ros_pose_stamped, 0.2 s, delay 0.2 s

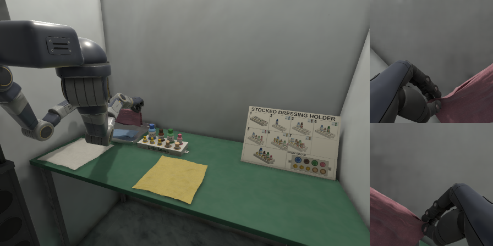R 719 44 164, 55 -1 -83, 83 0 55, 0, tips 16 32 124, 23 45 124, 6 45 125, -10 43 56, -22 42 51. L 720 254 164, 55 0 -83, -83 1 -55, 0, tips 16 -32 124, 24 -46 124, 6 -48 124, -10 -43 56, -22 -42 51. Base. Camera -319 -621 541, 89 29 -36, 32 -95 3
right_pose: {position: {x: 0.7186, y: 0.0444, z: 0.1637}, orientation: {x: 0.677, y: 0.677, z: 0.202, w: 0.207}}
right_gripper: {position: 0.0000}
right_thumb: {thumb_x: 0.0155, thumb_y: 0.0318, thumb_z: 0.1238}
right_index: {index_x: 0.0229, index_y: 0.0454, index_z: 0.1241}
right_middle: {middle_x: 0.0059, middle_y: 0.0451, middle_z: 0.1249}
right_ring: {ring_x: -0.0104, ring_y: 0.0429, ring_z: 0.0558}
right_little: {little_x: -0.0220, little_y: 0.0419, little_z: 0.0508}
left_pose: {position: {x: 0.7200, y: 0.2536, z: 0.1635}, orientation: {x: -0.675, y: 0.679, z: -0.205, w: 0.204}}
left_gripper: {position: 0.0004}
left_thumb: {thumb_x: 0.0157, thumb_y: -0.0316, thumb_z: 0.1236}
left_index: {index_x: 0.0238, index_y: -0.0462, index_z: 0.1239}
left_middle: {middle_x: 0.0063, middle_y: -0.0479, middle_z: 0.1241}
left_ring: {ring_x: -0.0100, ring_y: -0.0431, ring_z: 0.0558}
left_little: {little_x: -0.0217, little_y: -0.0416, little_z: 0.0509}
base: {forward: 0.0000, left: 0.0000, turn_left: 0.000}

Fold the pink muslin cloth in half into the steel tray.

right_pose: {position: {x: 0.7793, y: 0.0436, z: 0.1507}, orientation: {x: 0.673, y: 0.673, z: 0.216, w: 0.218}}
right_thumb: {thumb_x: 0.0157, thumb_y: 0.0409, thumb_z: 0.1213}
right_index: {index_x: 0.0214, index_y: 0.0417, index_z: 0.1220}
right_middle: {middle_x: 0.0055, middle_y: 0.0414, middle_z: 0.1229}
right_ring: {ring_x: -0.0098, ring_y: 0.0432, ring_z: 0.0557}
right_little: {little_x: -0.0215, little_y: 0.0419, little_z: 0.0507}
left_pose: {position: {x: 0.7795, y: 0.2535, z: 0.1518}, orientation: {x: -0.671, y: 0.675, z: -0.217, w: 0.217}}
left_gripper: {position: 0.0000}
left_thumb: {thumb_x: 0.0163, thumb_y: -0.0397, thumb_z: 0.1214}
left_index: {index_x: 0.0220, index_y: -0.0428, index_z: 0.1228}
left_middle: {middle_x: 0.0058, middle_y: -0.0444, middle_z: 0.1223}
left_ring: {ring_x: -0.0101, ring_y: -0.0434, ring_z: 0.0556}
left_little: {little_x: -0.0212, little_y: -0.0411, little_z: 0.0516}
base: {forward: 0.0000, left: -0.0003, turn_left: 0.000}
